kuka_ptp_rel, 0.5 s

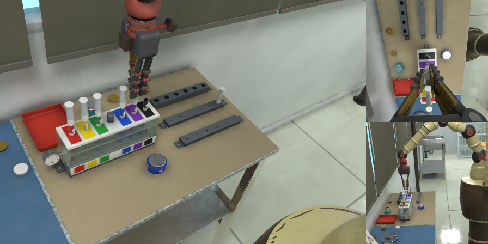R joints -15 24 27 80 0 48 -84, 641 169 212, -1 0 -100, -99 -16 1, 13. Torso joints 261. Camera 0 447 782, 59 -41 -69, -43 -89 16

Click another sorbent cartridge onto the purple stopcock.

PTP_REL {A1 -0.04, A2 0.95, A3 -1.67, A4 1.04, A5 -0.16, A6 -0.21, A7 0.15}
GRIP(8.6)
